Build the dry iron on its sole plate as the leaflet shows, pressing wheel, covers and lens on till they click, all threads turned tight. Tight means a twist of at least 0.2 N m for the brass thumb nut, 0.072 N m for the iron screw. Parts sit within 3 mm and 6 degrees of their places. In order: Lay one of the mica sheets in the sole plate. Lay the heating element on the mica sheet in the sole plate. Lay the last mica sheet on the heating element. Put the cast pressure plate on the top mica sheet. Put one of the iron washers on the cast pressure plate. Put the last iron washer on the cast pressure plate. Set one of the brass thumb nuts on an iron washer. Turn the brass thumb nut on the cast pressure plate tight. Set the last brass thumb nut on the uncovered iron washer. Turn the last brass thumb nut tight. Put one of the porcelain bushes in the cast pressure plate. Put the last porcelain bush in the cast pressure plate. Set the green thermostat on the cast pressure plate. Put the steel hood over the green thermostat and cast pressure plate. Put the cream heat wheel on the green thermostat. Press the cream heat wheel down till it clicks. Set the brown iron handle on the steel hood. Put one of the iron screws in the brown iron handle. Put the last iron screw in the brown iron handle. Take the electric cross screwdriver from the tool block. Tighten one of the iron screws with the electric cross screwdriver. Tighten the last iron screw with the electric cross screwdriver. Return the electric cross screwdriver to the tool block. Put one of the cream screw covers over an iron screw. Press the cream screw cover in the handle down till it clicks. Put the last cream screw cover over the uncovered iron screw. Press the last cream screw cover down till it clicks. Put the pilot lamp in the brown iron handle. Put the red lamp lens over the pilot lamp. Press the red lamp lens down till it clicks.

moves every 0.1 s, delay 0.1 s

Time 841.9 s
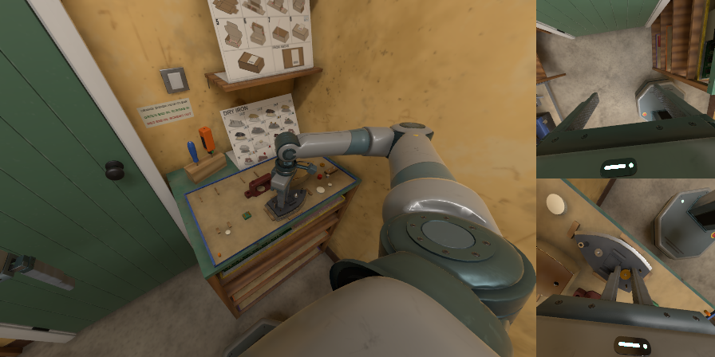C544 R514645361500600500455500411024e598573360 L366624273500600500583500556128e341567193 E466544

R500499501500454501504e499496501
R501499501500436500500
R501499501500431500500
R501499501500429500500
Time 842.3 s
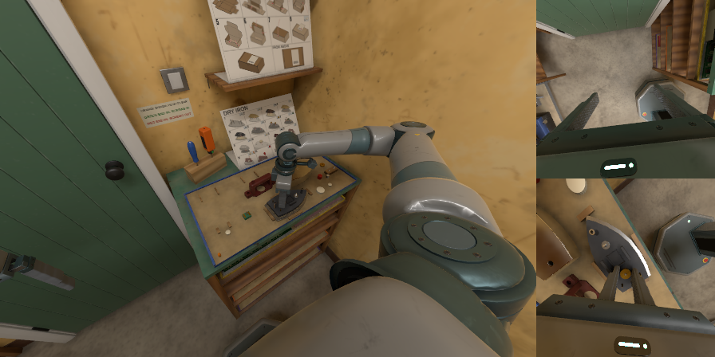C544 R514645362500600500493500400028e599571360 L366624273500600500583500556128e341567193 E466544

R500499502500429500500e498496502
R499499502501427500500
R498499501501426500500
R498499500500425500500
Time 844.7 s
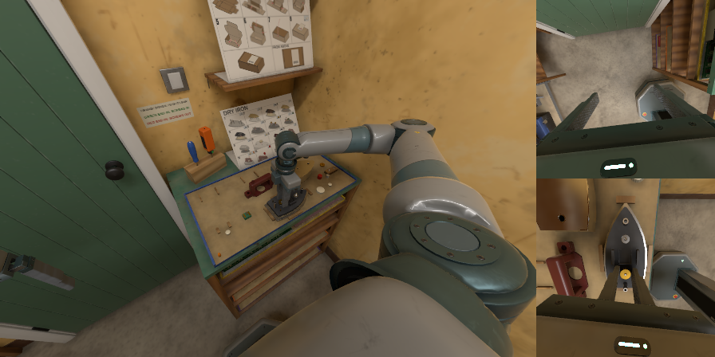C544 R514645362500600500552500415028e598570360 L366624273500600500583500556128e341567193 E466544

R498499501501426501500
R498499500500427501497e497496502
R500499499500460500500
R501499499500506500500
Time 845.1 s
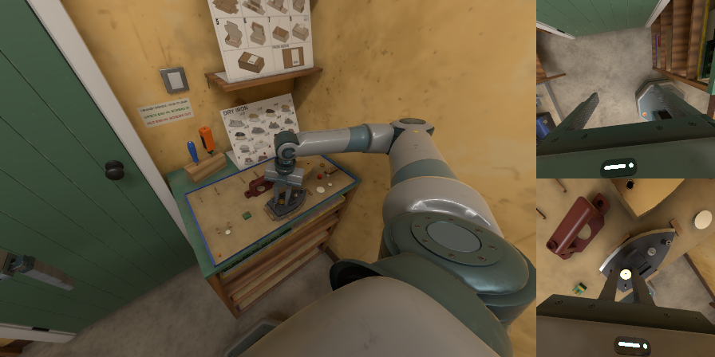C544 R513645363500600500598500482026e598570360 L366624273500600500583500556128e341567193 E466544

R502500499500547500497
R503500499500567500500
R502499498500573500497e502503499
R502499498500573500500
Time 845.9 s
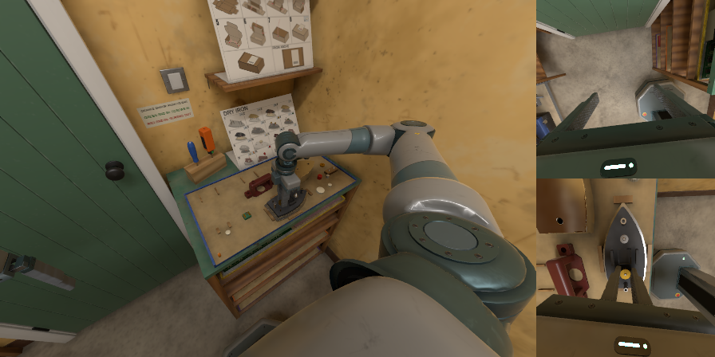C544 R514645362500600500530500404023e599571360 L366624273500600500583500556128e341567193 E466544

R500499497500562500500
R500499498500540500500
R500499498500519500500
hold
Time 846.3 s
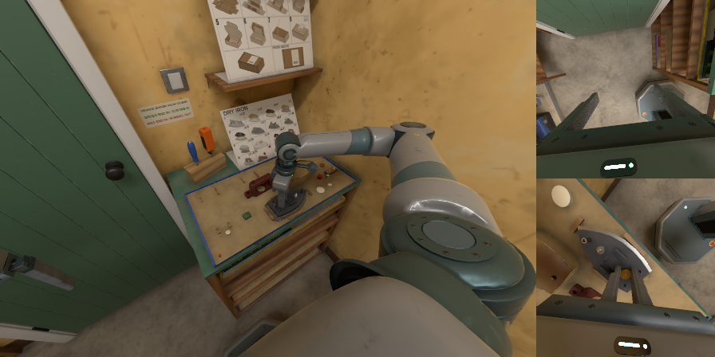C544 R514645362500600500460500408023e599572359 L366624273500600500583500556128e341567193 E466544

hold
hold
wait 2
R501499500500477500510
R501499501500454500505
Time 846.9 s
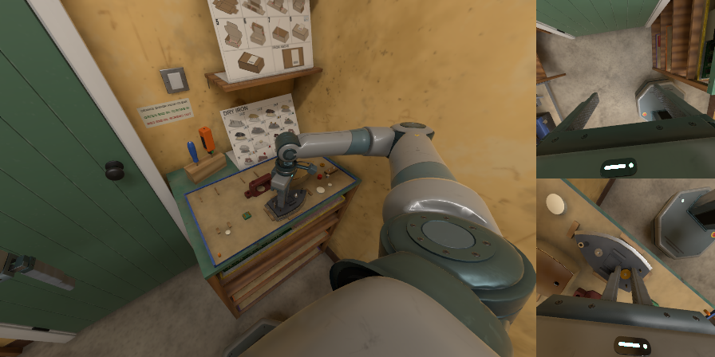C544 R514645361500600500455500411023e599572359 L366624273500600500583500556128e341567193 E466544

R501499501500436500500e498495502
R500499502500431500500
R500500502500429500500
R499499502500428500500
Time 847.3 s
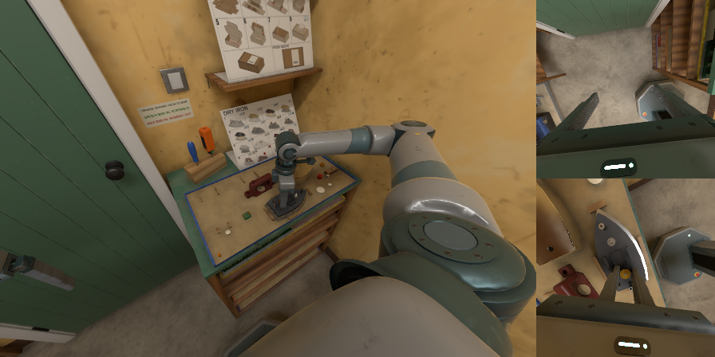C544 R514645362500600500513500401028e599571360 L366624273500600500583500556128e341567193 E466544

R499499501501427500500
R499499500501426500500e496494503
R499499500500426500500
R498499500500427500497
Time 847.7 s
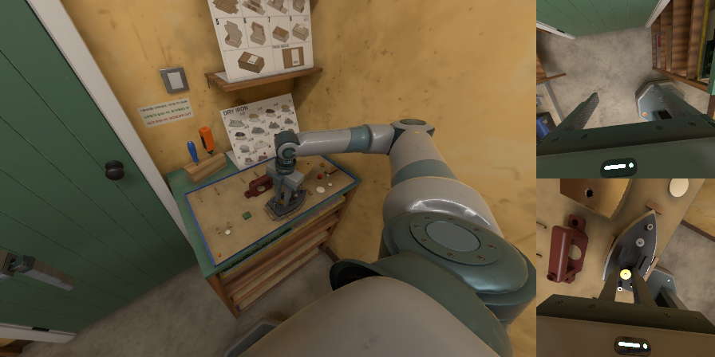C544 R513645363500600500582500443028e598570360 L366624273500600500583500556128e341567193 E466544

R499499500500459500496
R501499499500505500500
R502499499500546501497
R502499499500567501500
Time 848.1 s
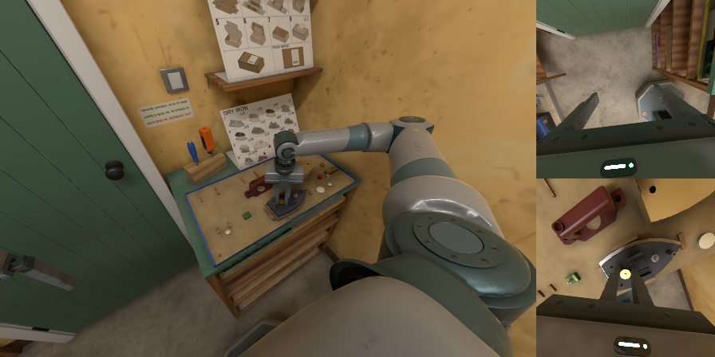C544 R513645363501600500600499493025e597569361 L366624273500600500583500556128e341567193 E466544

R502499498500573500500
R502499498500573500500e499501500
R502499497500573500500
R501499497500572500500
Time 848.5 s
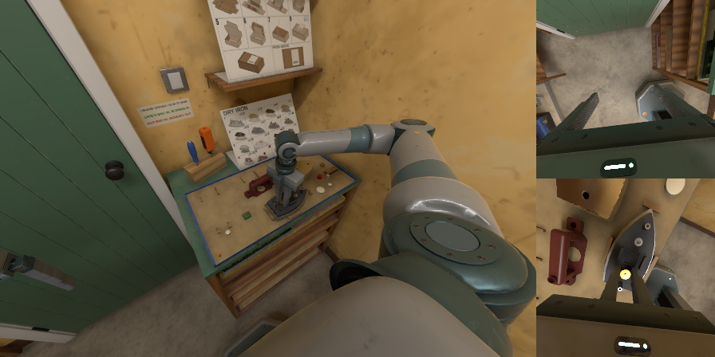C544 R514645363500600500565500424024e598570360 L366624273500600500583500556128e341567193 E466544

R501499497500572500500
R500499497500572500500
R500499497500562500500
R500499498500541500500
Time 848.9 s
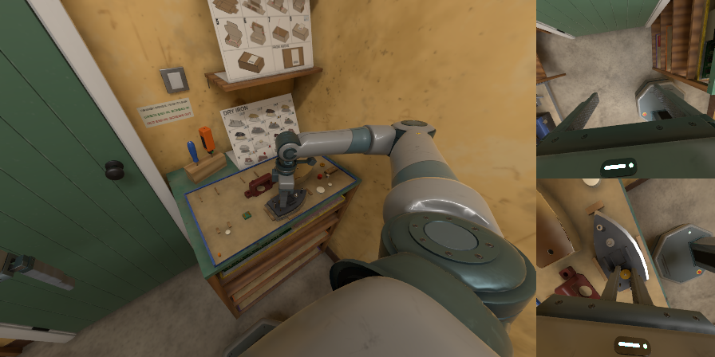C544 R514644362500600500489500401024e599571360 L366624273500600500583500556128e341567193 E466544

R501500498500520500508
hold
hold
hold
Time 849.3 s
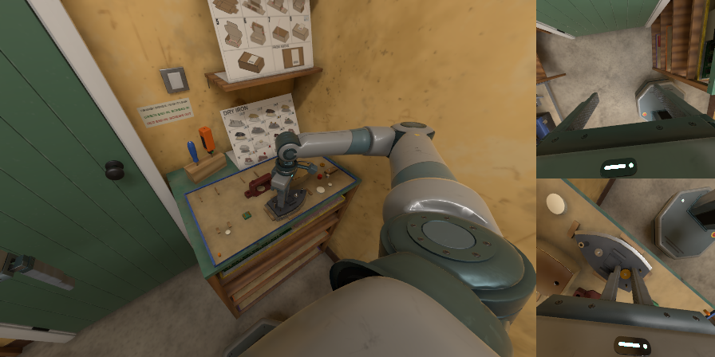C544 R514644362500600500455500411025e599572359 L366624273500600500583500556128e341567193 E466544

hold
hold
R501500500500480500510
R501500500500461500505
R501499501500446500500e497495502
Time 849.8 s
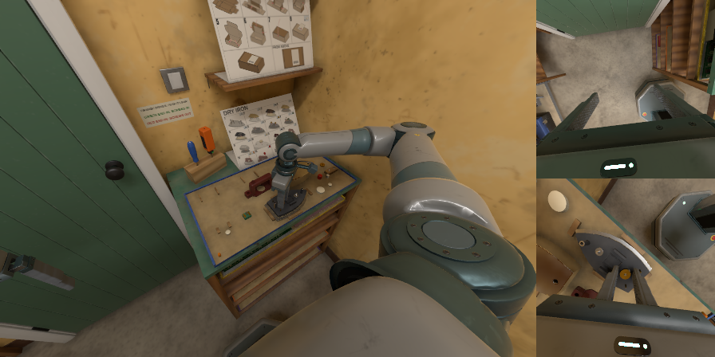C544 R514645361500600500464500407034e599572359 L366624273500600500583500556128e341567193 E466544

R500499502500441500500
R500499502500440500500
R499499502500439500500
R499499501500439500500
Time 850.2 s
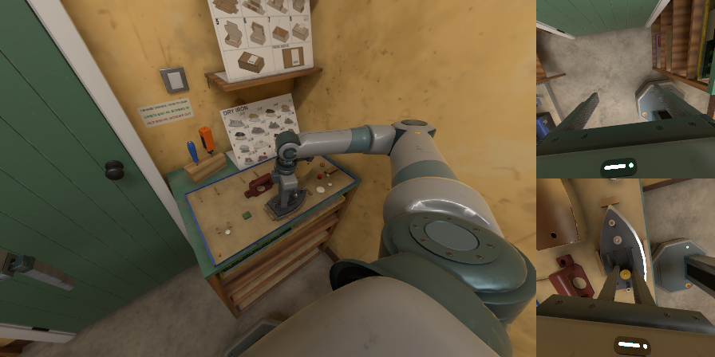C544 R514645362500600500529500404029e599571360 L366624273500600500583500556128e341567193 E466544

R499499500501442500500
R500499500501459500500
R500499500501477500484
R500499500500492500500
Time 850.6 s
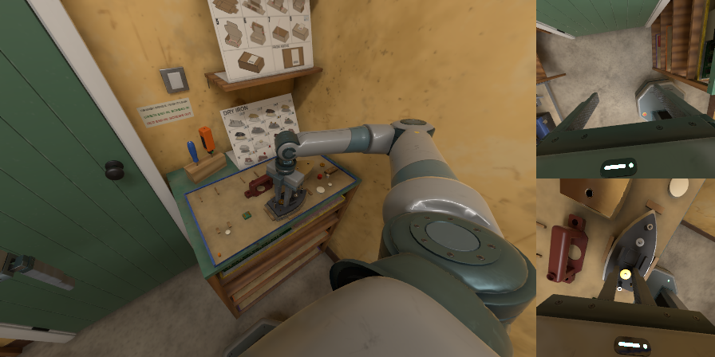C544 R514645363500600500578500437029e598570360 L366624273500600500583500556128e341567193 E466544

hold
hold
R500499499500502500500
R501499499500510500500
R501499499500519500500
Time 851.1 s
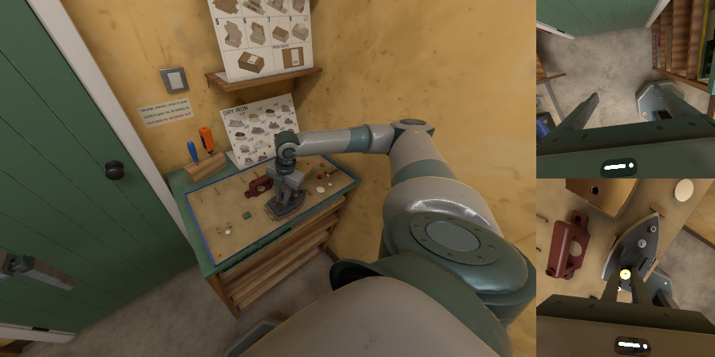C544 R513645363500600500580500440023e598570360 L366624273500600500583500556128e341567193 E466544

R501499499500518500500
hold
hold
hold
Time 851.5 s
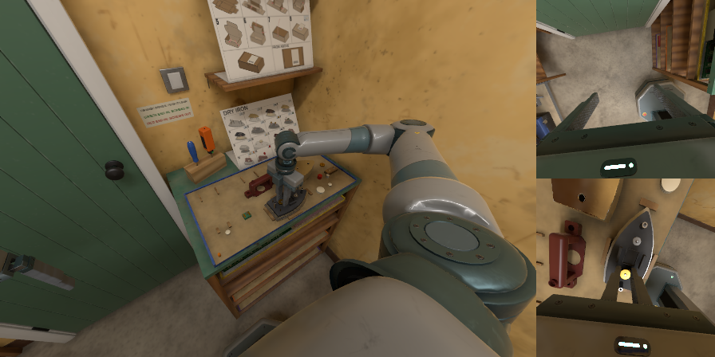C544 R514645363500600500569500427022e598571360 L366624273500600500583500556128e341567193 E466544

hold
R500499499500501500510
R500499499500501500507
hold
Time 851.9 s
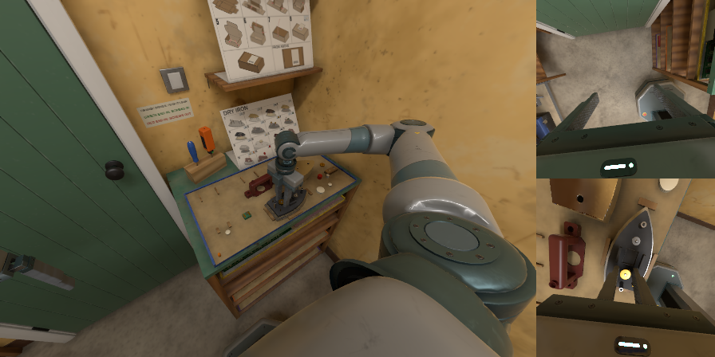C544 R514645363500600500568500426032e598571360 L366624273500600500583500556128e341567193 E466544

hold
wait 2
R501487500e501493501
R504475503500501500506e504488500
R515471517501509500500e514483495
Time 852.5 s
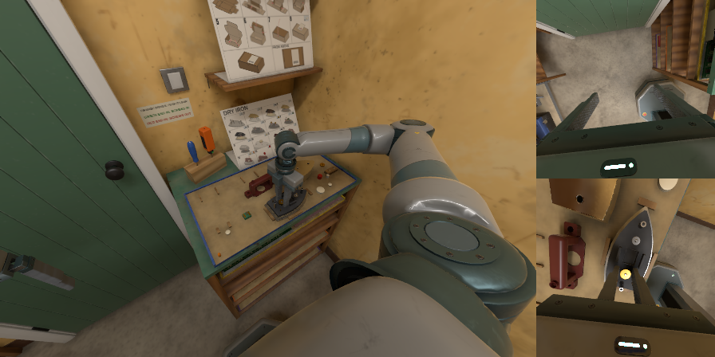C544 R514644363500600500567500426029e598570360 L366624273500600500583500556128e341567193 E466544

R529477533500518500500
R542486550500527500500
R550493559500531500500
R554497564500534500500
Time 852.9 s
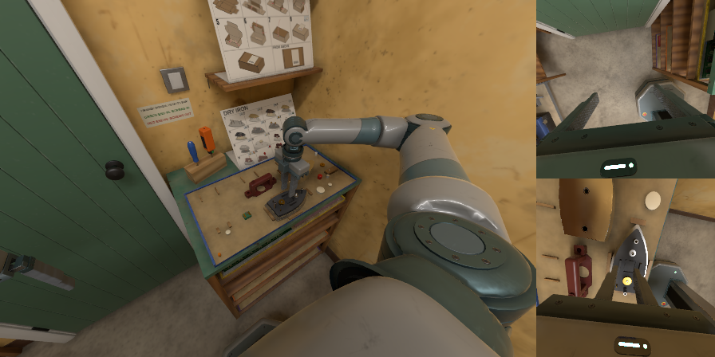C544 R521636372500600500554500416035e605565357 L366624273500600500583500556128e341567193 E466544

R556499565501535500500
R556499565501535500500
R556499565501534500500
R555499566501534499500
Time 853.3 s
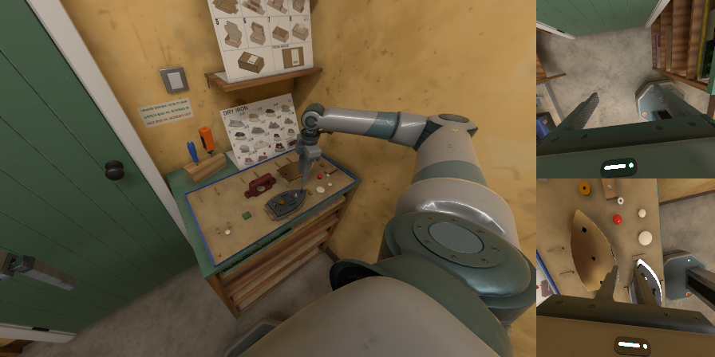C544 R539636393500600499518499402035e613563351 L366624273500600500583500556128e341567193 E466544

R555499566501534499500e496498503
R554500564501534499500e491499507
R551502560501533499500e486500511
R540510548501526499500
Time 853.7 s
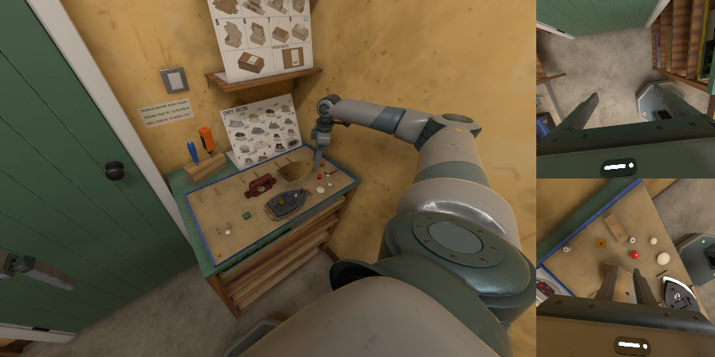C544 R557636415500600499479499402035e613563351 L366624273500600500583500556128e341567193 E466544

R527518533502517499500
R514521517502509499500
R506520506
R501513501
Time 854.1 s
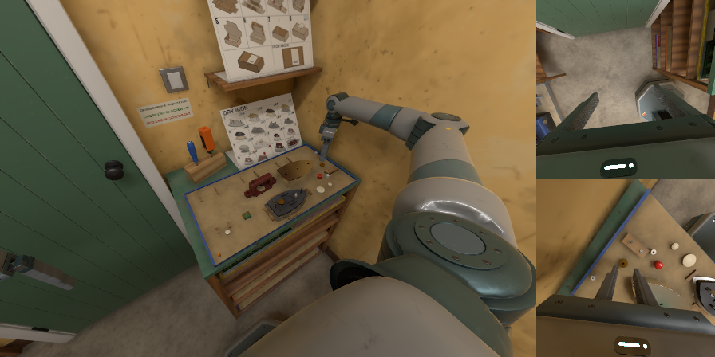C544 R568640428500600499456499410035e609564354 L366624273500600500583500556128e341567193 E466544

R500506499
hold
hold
hold
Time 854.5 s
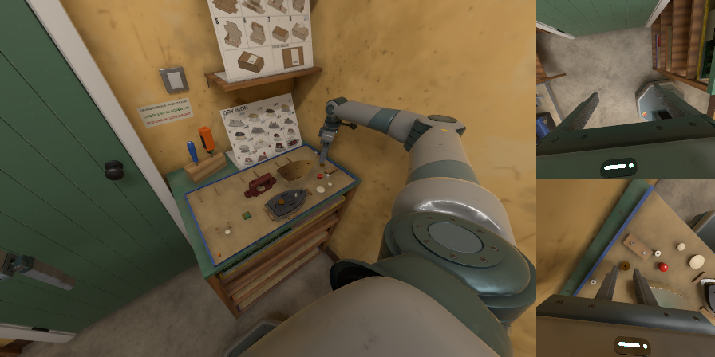C544 R568644429500600500455500411035e609565354 L366624273500600500583500556128e341567193 E466544

R500506499
R501513500
R501518500
R501518500
R501515499
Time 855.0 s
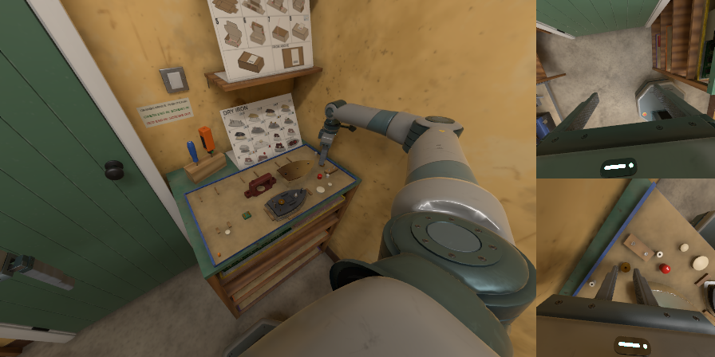C544 R569647429500600500455500411035e608566354 L366624273500600500583500556128e341567193 E466544

R500512498
R500507499
R500503499500500500478
R500500499
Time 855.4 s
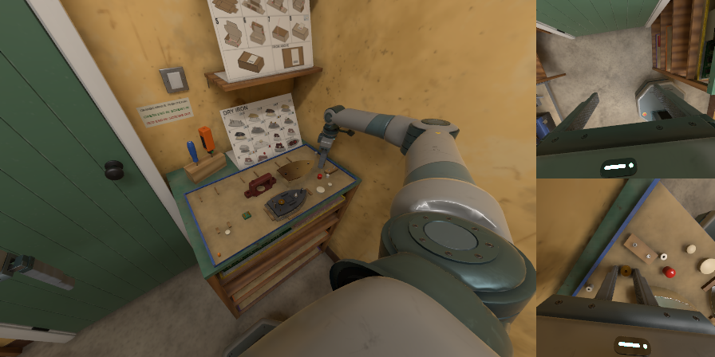C544 R569652429500600500455500411035e607568354 L366624273500600500583500556128e341567193 E466544

hold
R500498499
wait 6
R500498498
hold
hold
R500498499
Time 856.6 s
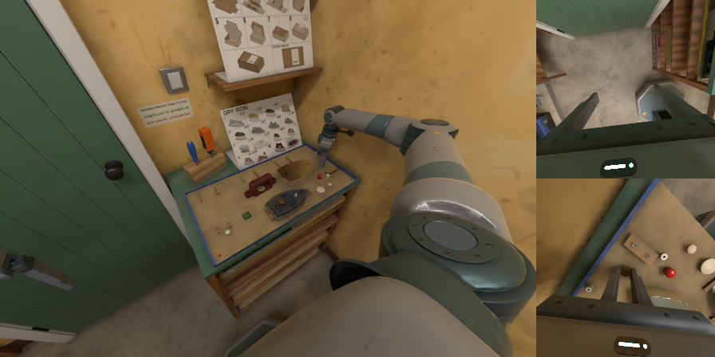C544 R569652429500600500455500411022e607568355 L366624273500600500583500556128e341567193 E466544

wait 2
R499485499
R499471497
R495456492500497500500
R489451482500492500500
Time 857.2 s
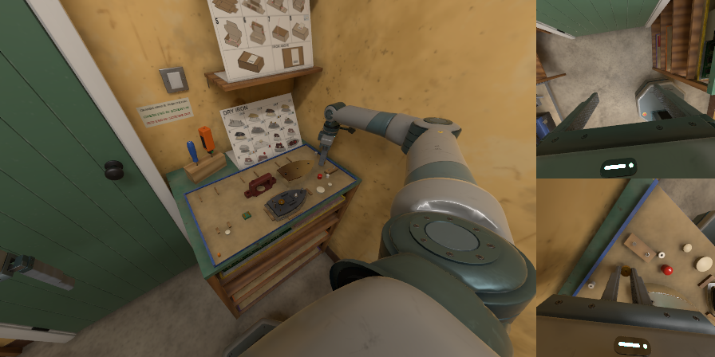C544 R568647429500600500455500411022e608567354 L366624273500600500583500556128e341567192 E466544

R476460465500483500500
R464476448500473500500
R456489436499467500500e515492489
R452496431499464500500
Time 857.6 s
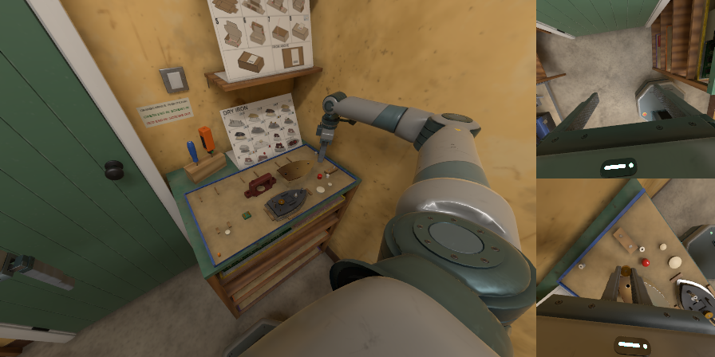C544 R560635417501600501474501403022e613562351 L366624273500600500583500556128e341567193 E466544

R450498429499463501500
R450500427499463501500
R451500428498463500500
R452500430498464500500
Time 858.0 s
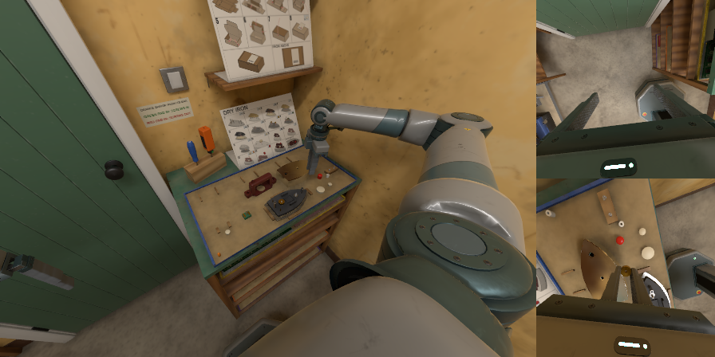C544 R544635395500600501516501401022e616561349 L366623273500600500583500556128e341567193 E466544

R457500438498468500500
R464501447499473501500
R475504463499482501500
R486507478499489501500
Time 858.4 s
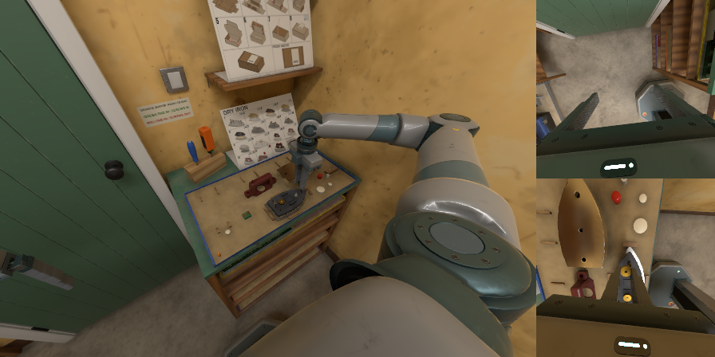C544 R531635375500600501549500413022e613563351 L366624274500600500583500556128e341567193 E466544

R494506490
hold
hold
hold
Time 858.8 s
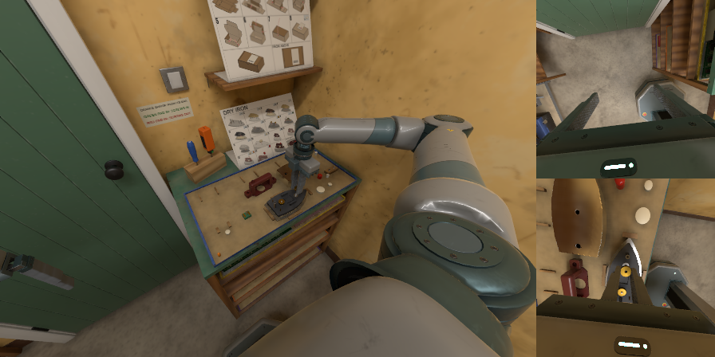C544 R528637372500600500555500416022e611564352 L366623273500600500583500556128e341567193 E466544

hold
R500499499
hold
R500500499
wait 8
R500503499
R500508499
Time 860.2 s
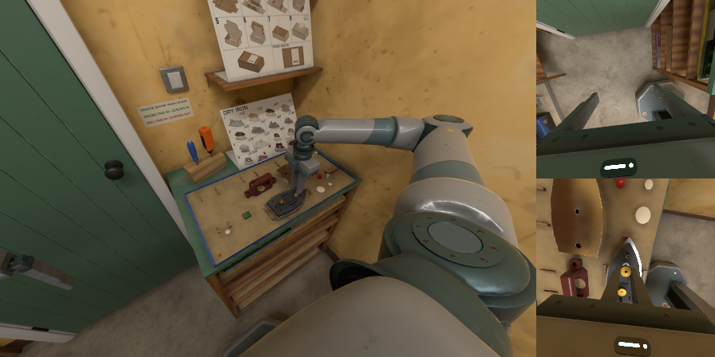C544 R528637372500600500555500416022e611564353 L366624273500600500583500556128e341567193 E466544

R500509499
R500508499
R500505500
R500504499
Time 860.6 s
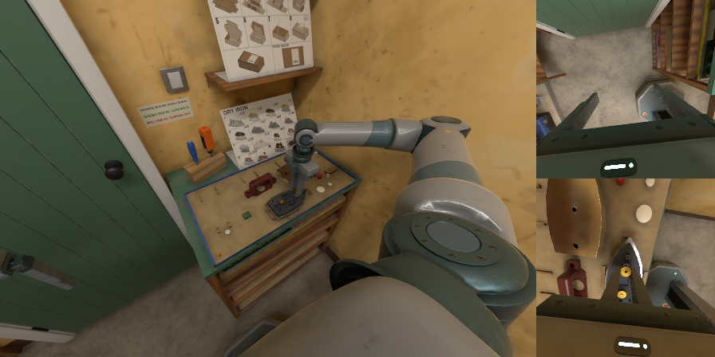C544 R528640372500600500555500416022e611565353 L366624273500600500583500556128e341567193 E466544

R500503499
R501503499
R501502499
R501502499
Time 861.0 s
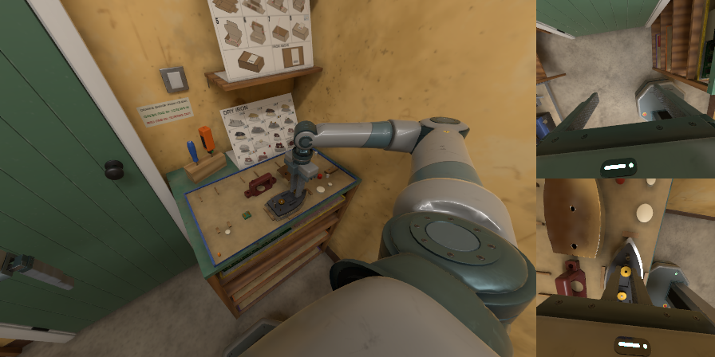C544 R528642372500600500555500416022e610565353 L366624273500600500583500556128e341567193 E466544

R500501499
hold
hold
hold
R501500499501481500500e499497501
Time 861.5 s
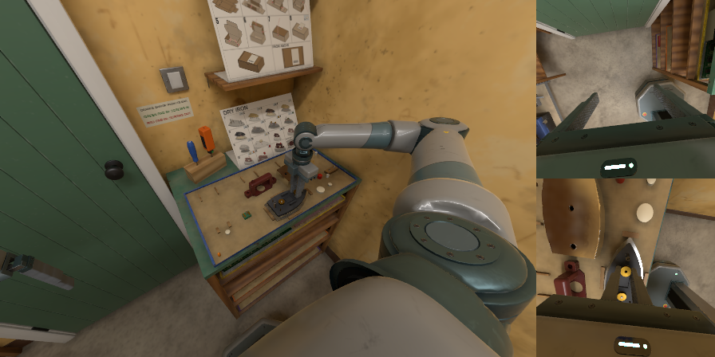C544 R528642372500600500555500416022e610566353 L366624273500600500583500556128e341567193 E466544

R501502498501461500500
R502502498500446500500
R502503498500441499500
R502502499500440500500
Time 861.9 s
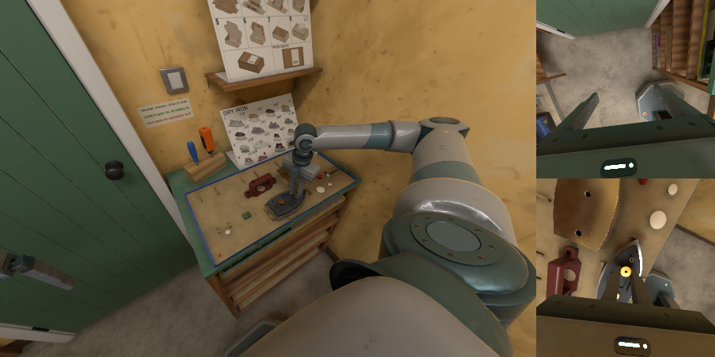C544 R528643371500600500579500439022e611565353 L366624273500600500583500556128e341567193 E466544

R502502499501446500500
R500501499500482501500
R499500499500523500500
R498499500500555500500e496500503
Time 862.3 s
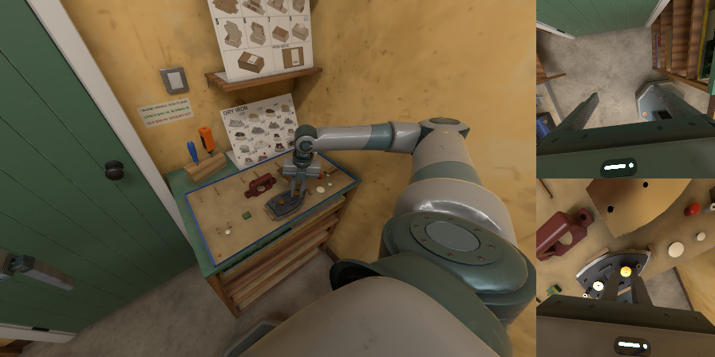C544 R529644371500600500600500492022e611566352 L366624273500600500583500556128e341567193 E466544

R498499500500568500500
R498499500500572500500
R499499501500573500500
R499499501500573500500
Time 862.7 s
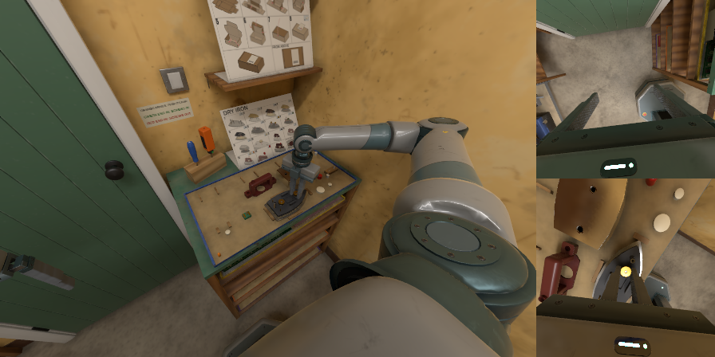C544 R528644372500600500572500431022e610566353 L366624273500600500583500556128e341567193 E466544

R500499501500573500500
R500499501500573500500e499501501
R500499501500565500510
R500499499500525500506
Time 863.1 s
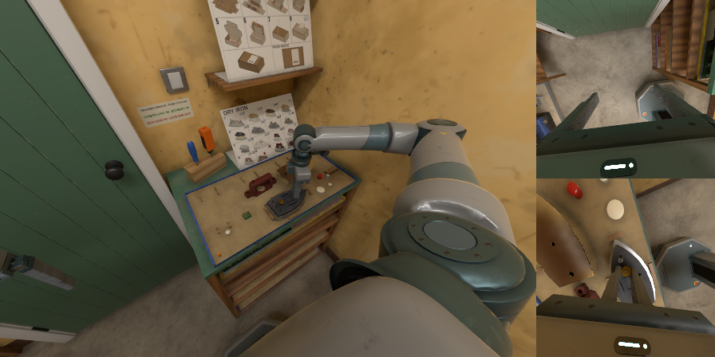C544 R528644372500600500497500400022e610567353 L366624273500600500583500556128e341567193 E466544

R500500498500480500500
R500500497500445500500
R500500497500430500500
R501499497500426500500e500496501
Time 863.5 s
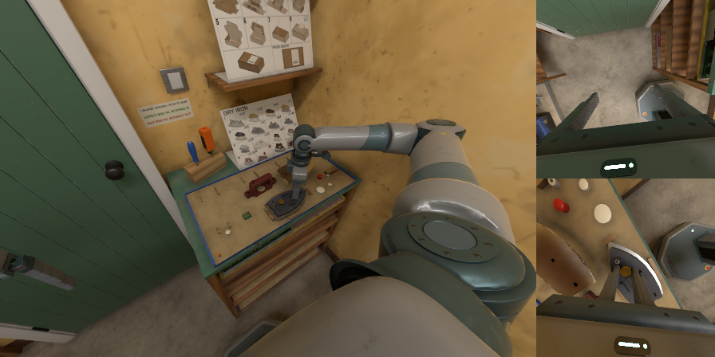C544 R528645372500600500495500400028e610567353 L366624273500600500583500556128e341567193 E466544

R502499497500425500500
R502499497500426500500
R502499497500427500500
R503499498500428500500
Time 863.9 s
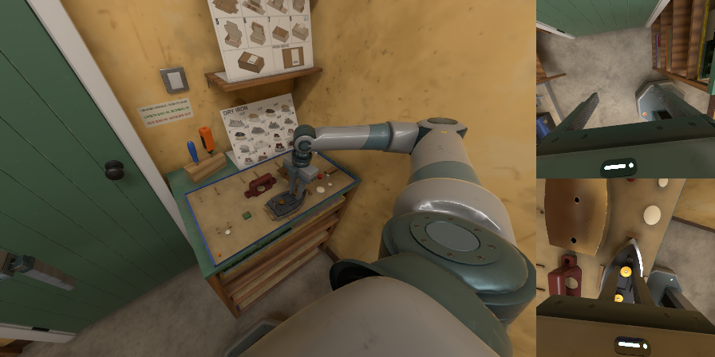C544 R528645372500600500572500431028e610566353 L366624273500600500583500556128e341567193 E466544

R503499499500431500485
R502499499500465500500
R500499499500509500500
R498499499501547500500e498499502
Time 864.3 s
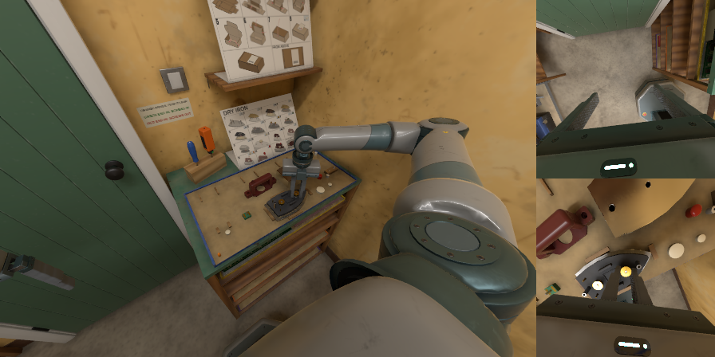C544 R529645371500600500600500497023e611566353 L366624273500600500583500556128e341567193 E466544

R498499500501565500500
R498499500500571500500
R498499501500573501500
R499499501500575500500
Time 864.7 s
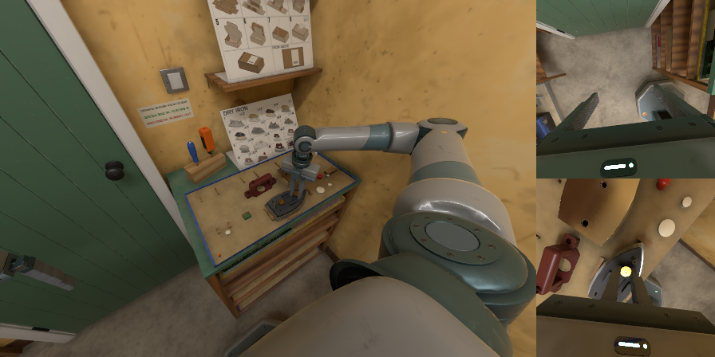C544 R528645371500600500580500441022e610566353 L366624273500600500583500556128e341567193 E466544

R499499501500575500500
R500499501500575500500e499502501
R500499501500575500500
R501499501500561500500
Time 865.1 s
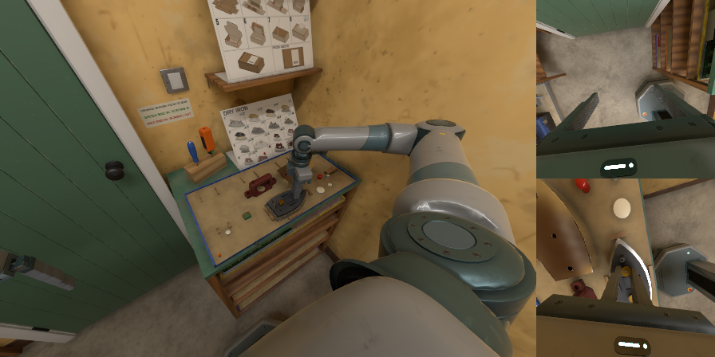C544 R528645372500600500508500400022e610567353 L366624273500600500583500556128e341567193 E466544

R501499500500538500500
hold
hold
hold
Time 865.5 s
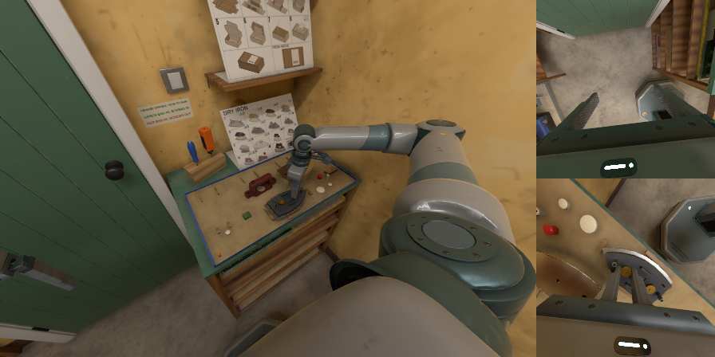C544 R528645373500600500456500410022e610567353 L366624273500600500583500556128e341567193 E466544

hold
R500499498500476500510
R500499497500452500506
R500498496501433500500e497497502
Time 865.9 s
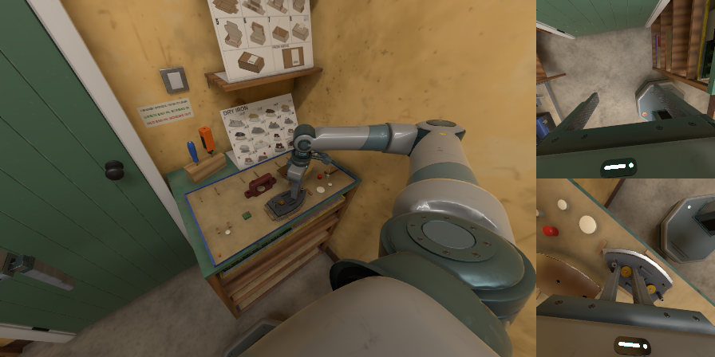C544 R528645373500600500459500409032e610567353 L366624273500600500583500556128e341567193 E466544

R500499497501426500500e500496501
R501499497500425500500
R501499497500425500500
R502499497500426500500
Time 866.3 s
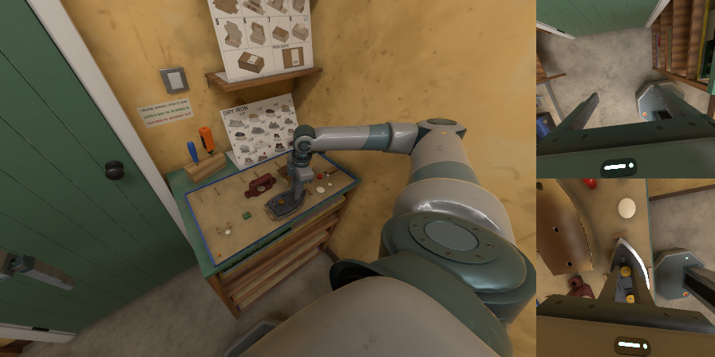C544 R528645372500600500537500407028e610566353 L366624273500600500583500556128e341567193 E466544

R502499497500427500500
R503499498500427500500
R503499499500431500497e501497500
R502499499500466500500
